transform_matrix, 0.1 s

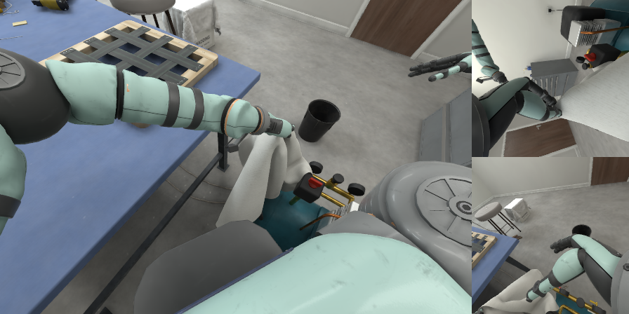R 285 -603 272, 46 70 -54, 62 -69 -37, 81, tips 13 -10 103, 18 89 104, 3 90 105. L 368 -311 117, 47 -57 -67, 70 71 -12, 0, tips 14 -30 106, 18 -41 105, 3 -43 106. Head -25 52. Camera 131 -35 505, 44 -26 -86, -42 -91 6
right matrix: 0.637 0.618 0.461 0.285 0.164 -0.693 0.702 -0.603 0.753 -0.372 -0.543 0.272; gripper: 0.081; thumb: 0.013 -0.010 0.103; index: 0.018 0.089 0.104; middle: 0.003 0.090 0.105
left matrix: -0.541 0.698 0.470 0.368 0.415 0.707 -0.573 -0.311 -0.732 -0.115 -0.672 0.117; gripper: 0.000; thumb: 0.014 -0.030 0.106; index: 0.018 -0.041 0.105; middle: 0.003 -0.043 0.106
head: -0.435 0.909

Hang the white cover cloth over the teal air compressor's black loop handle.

left matrix: -0.560 0.700 0.443 0.353 0.402 0.698 -0.593 -0.321 -0.724 -0.154 -0.672 0.109; thumb: 0.017 -0.068 0.085; index: 0.014 -0.019 0.092; middle: 0.004 -0.031 0.099
head: -0.433 0.908
